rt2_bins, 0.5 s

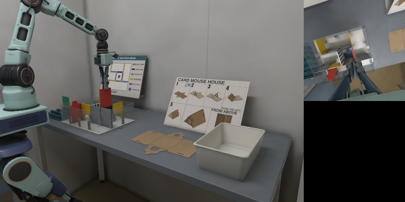R 438 -114 235, 0 0 -100, 0 -100 0, 3. Base. Camera -366 -1081 427, 77 60 -23, 61 -79 -2

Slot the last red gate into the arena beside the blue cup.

0 128 128 84 128 128 128 255 128 128 128
